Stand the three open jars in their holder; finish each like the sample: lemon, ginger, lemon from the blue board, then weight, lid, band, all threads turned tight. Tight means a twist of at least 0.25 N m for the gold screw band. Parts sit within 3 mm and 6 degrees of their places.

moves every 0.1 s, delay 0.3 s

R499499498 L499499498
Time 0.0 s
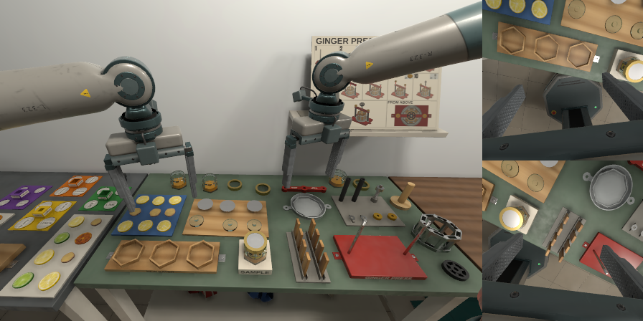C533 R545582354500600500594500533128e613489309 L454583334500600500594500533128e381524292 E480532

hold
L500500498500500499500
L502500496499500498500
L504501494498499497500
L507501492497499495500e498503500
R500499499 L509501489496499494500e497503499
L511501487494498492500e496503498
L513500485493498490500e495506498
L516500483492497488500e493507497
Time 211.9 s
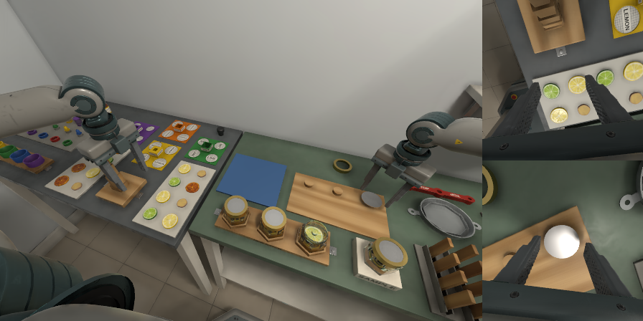C545 R610636342500600500559500419072e647541270 L418616345500600500544500590074e347552298 E520545

R501504499
hold
hold
hold
R500499498500500500487
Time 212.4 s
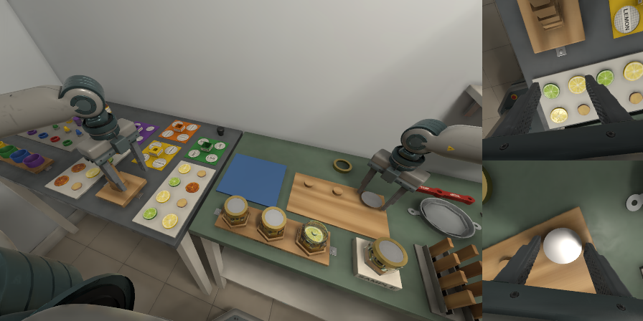C545 R610640342500600500559500419072e647544271 L418616345500600500544500590074e347552298 E520545

hold
hold
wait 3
R497491497500496500500
R491483493500492500500
R478477487500486500500e499486499
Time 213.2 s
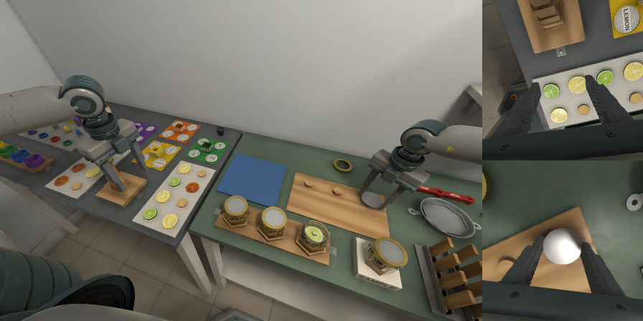C545 R610640342500600500559500419061e647544271 L418616345500600500544500590074e347552298 E520545

R466475480500481501500e497483501
R456475474500478501500
R451476471500476500500
R449479469500476500500
R448481468500476500500
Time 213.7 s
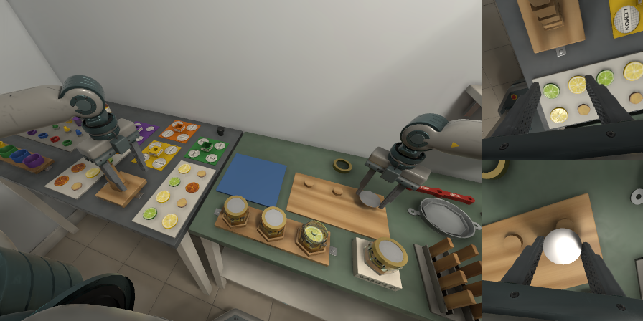C545 R602634338500600500571500430061e647540270 L418616345500600500544500590074e347552298 E520545

R447483468499476501500
R446484468499476501500e485486517
R446485468499476501500
R446487467500476500500
R447490468500476500500
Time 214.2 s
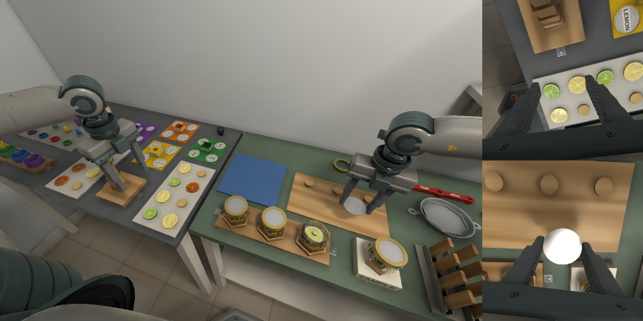C545 R581625326500600500591500457061e644534273 L418616345500600500544500590074e347552298 E520545

R449493469500477500500
R454498472499477501500e473497527
R461503475499477501500e474500525
R473510483499482501500
R484514489500488501500
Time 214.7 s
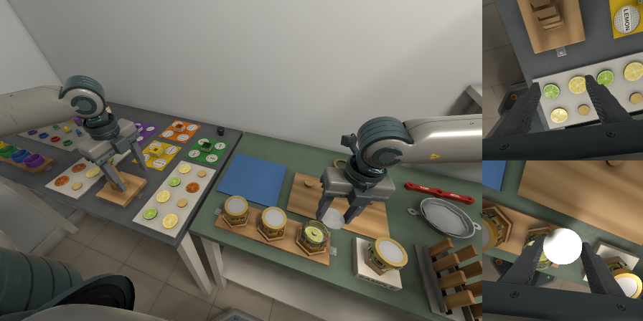C545 R559621314501600501599499490061e636529282 L418616345500600500544500590074e348552298 E520545

R494512495
hold
hold
hold
hold
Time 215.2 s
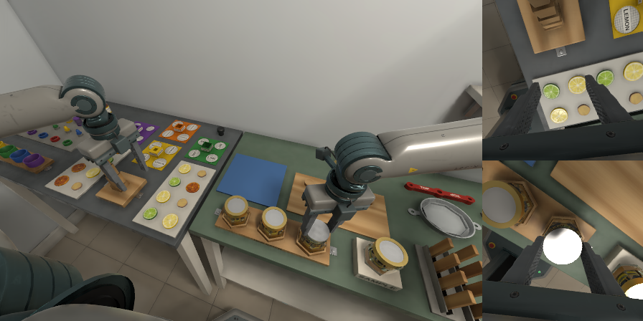C545 R550625308500600500599500510061e629531290 L418616345500600500544500590074e348552298 E520545

R500500498
R500501498
hold
R501500498500500500513
hold
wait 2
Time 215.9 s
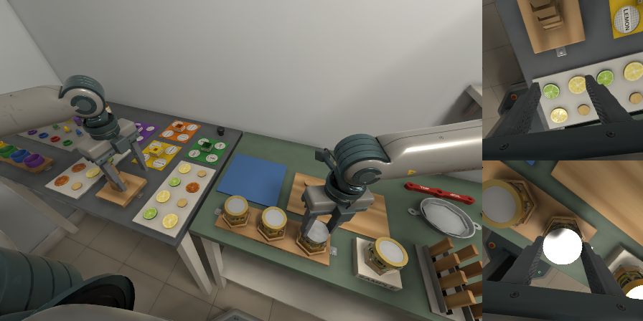C545 R550626308500600500599500510061e629532290 L418616345500600500544500590074e348552298 E520545

R501498500
R503491504500501500500
R508483510500502500500
R518479524500503500500
R527479537500504500504e512491486
R535486548500504500500e511496488
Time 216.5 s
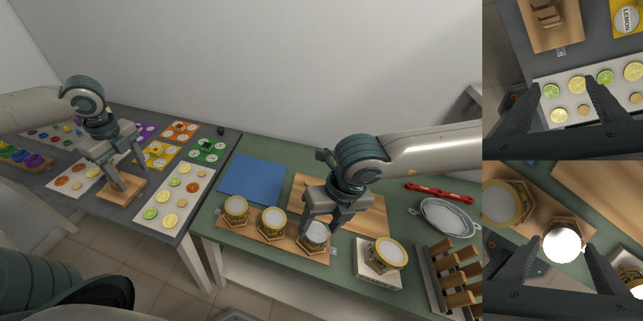C545 R550625308500600500599500510074e629531290 L418616345500600500544500590074e348552298 E520545

R539492554500505500500e508501492
R541499556501505500500e506507496
R541503556501505500500e503511500
R541507556501505500500e500513504
R541509556501505499500
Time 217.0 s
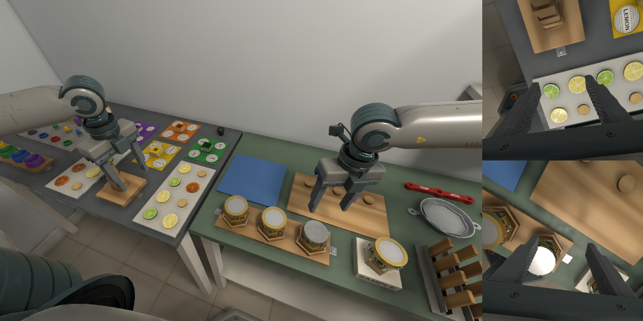C545 R561619324500600499600500505078e633528285 L418616345500600500544500590074e348552298 E520545

R540512556501505499500
R540513556501505499500
R540515556501505499500
R540516556501504500500
R539518555501504500500e478521523
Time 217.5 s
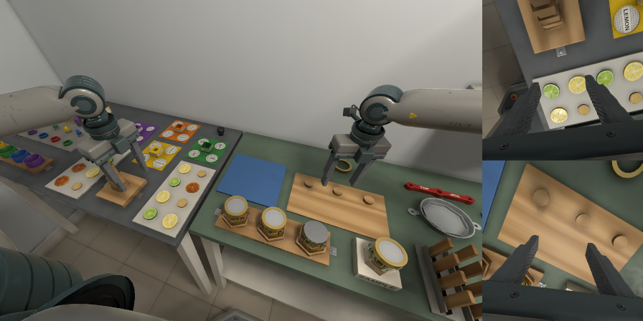C545 R577622347500600499600500498078e633534286 L418616345500600500544500590074e348552298 E520545

R538519553502504499500
R535518548502505499500
R530517542502505499500
R523514532501505499500
R516512523501505499500
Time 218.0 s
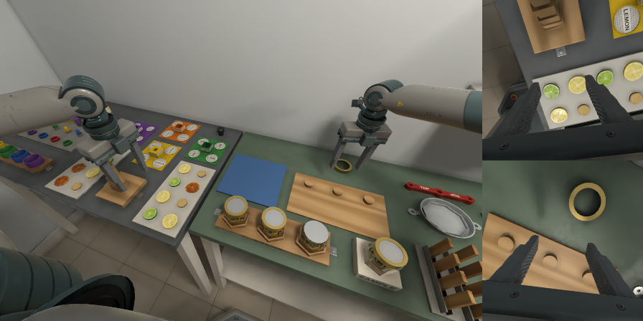C545 R593628370499600499600501491078e626542294 L418616345500600500544500590074e347552297 E520545

R510507513
hold
hold
hold
R500499499
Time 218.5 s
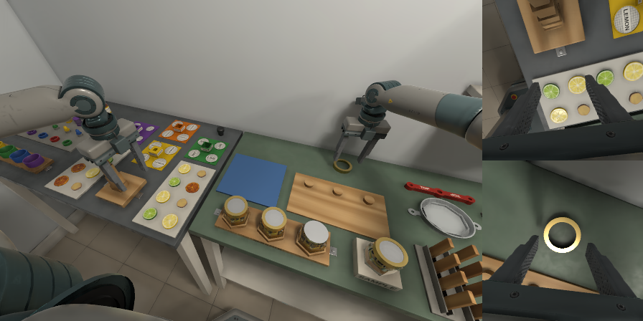C545 R603634383500600499599500485078e618549301 L418616345500600500544500590074e347552297 E520545

hold
R499502500
R498506501
R497512501
R498517500
R499520499
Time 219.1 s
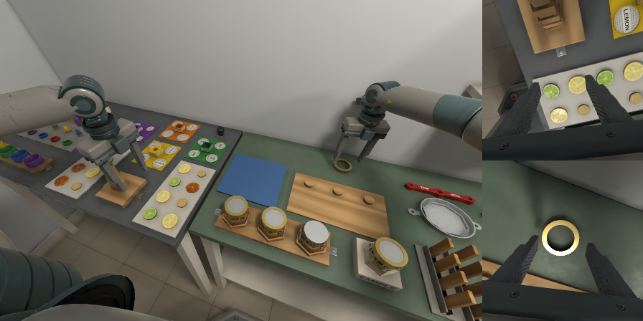C545 R603635384500600500599500484078e617550301 L418616345500600500544500590074e347552297 E520545

R500519499
R500516499
R501512499
R500508498
R500504498
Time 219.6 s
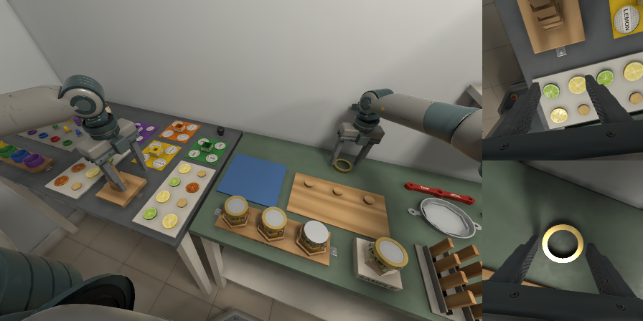C545 R602641384500600500599500484078e616554302 L418616345500600500544500590074e348552297 E520545

R500501499
hold
R501499499500500500482
hold
hold
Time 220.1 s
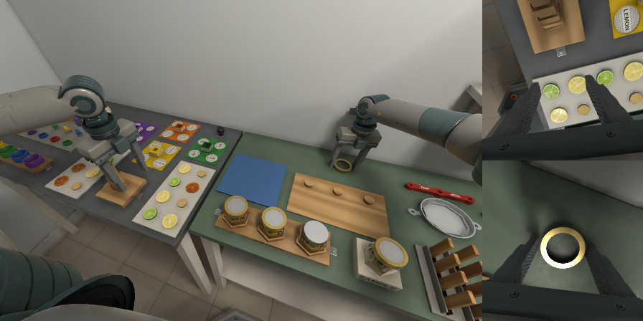C545 R602645384500600500599500484078e615556302 L418616345500600500544500590074e348552297 E520545

R500499498
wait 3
R497491494501497500500
R492483487501493500500
R483475473501487500500
R475473459500484501500
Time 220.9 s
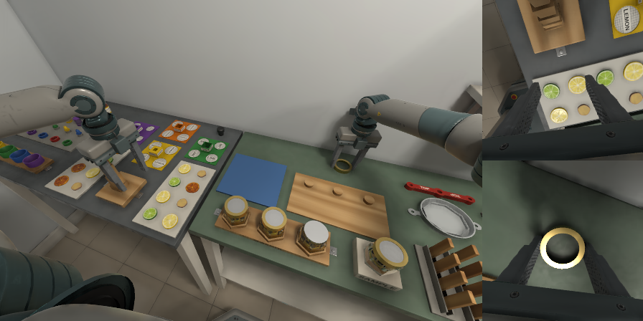C545 R602645384500600500599500484068e615556303 L418616345500600500544500590074e348552297 E520545

R468473449499481501500e528471477
R464474444499480501500e525473478
R462475442499480501500
R461477441499480500500
R462478440499480500500
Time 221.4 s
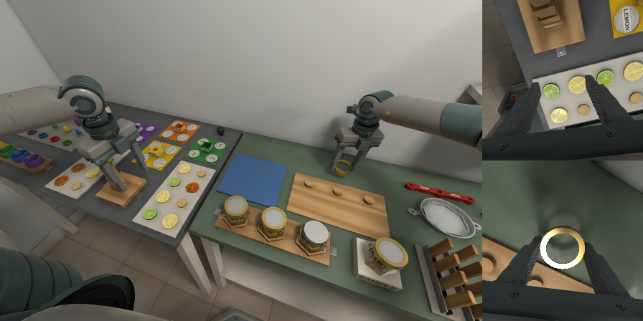C545 R595637374500600501600500501068e625548296 L418616345500600500544500590074e347552297 E520545

R461480440498479500500
R461481440498479501500e508484489
R461482440499479501500e504484492
R461483439499480501500e502484494
R461485439499480500500e500486497
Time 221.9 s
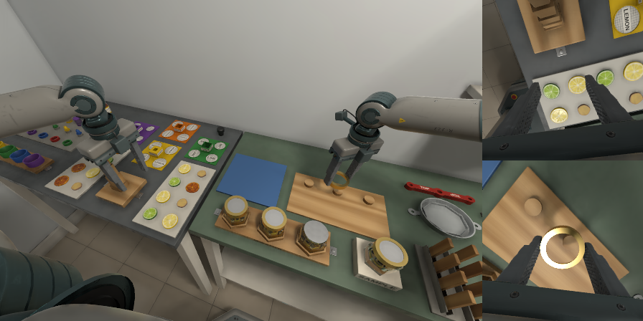C545 R579628351501600501596499529068e633538288 L418616345500600500544500590074e348552298 E520545

R460488439499480500500e495488502
R461492440499479500500e492491506
R464496445499479501500e490495508
R469501452499480501500e489498510
R477507464499483501500e489506511
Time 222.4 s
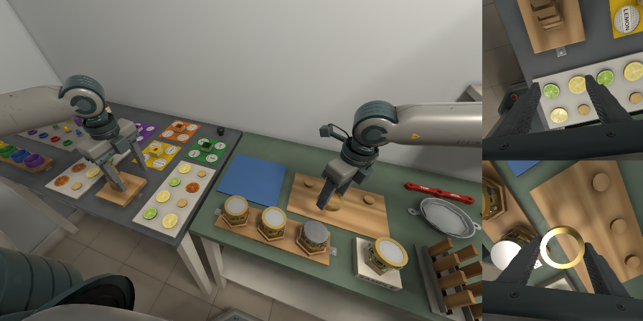C545 R563621327500600501583499555068e634531285 L418616345500600500544500590074e348552298 E520545

R485511476499486500500e493508510
R492510487499491500500
hold
hold
hold
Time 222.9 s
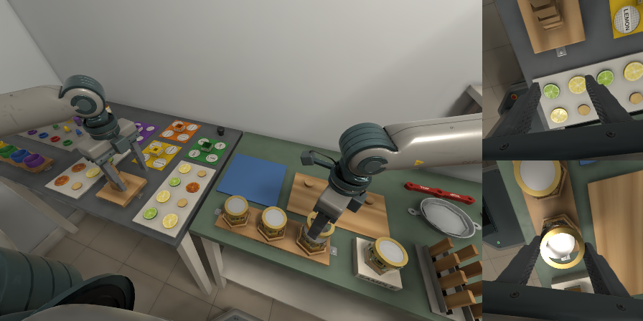C545 R551622310500600500566500575068e630531289 L418616345500600500544500590074e348552298 E520545

hold
R501500499
R501502499
R501504499
R501505499
R501505499
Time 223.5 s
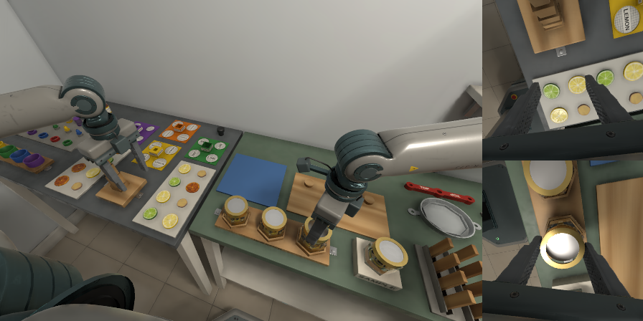C545 R550624308500600500563500578068e629532290 L418616345500600500544500590074e348552298 E520545

R501505498
R500505498
R500505498
hold
R501499499
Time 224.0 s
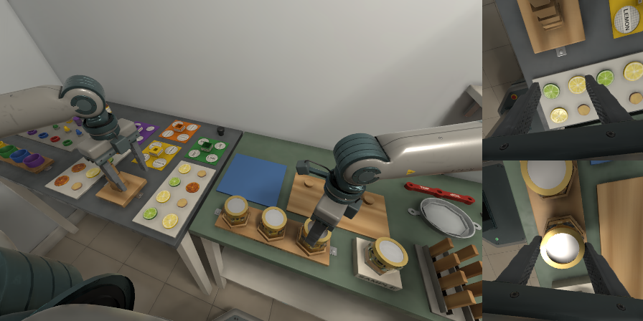C545 R550626308500600500563500578068e629533290 L418616345500600500544500590074e348552298 E520545

hold
hold
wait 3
R500500499501523500500
R500500499501546500500
R500500499500565500500e500503501
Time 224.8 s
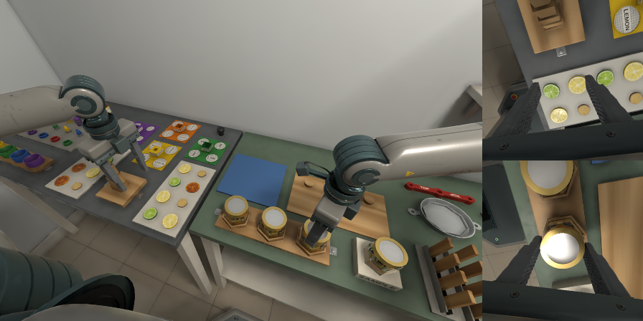C545 R550627308500600500563500578068e629534290 L418616345500600500544500590074e348552298 E520545

R500500499500571501500
R500500499500573501500e499500500
R500500498500574500500
R500500498500574500500
R500500498500574500500e499502501
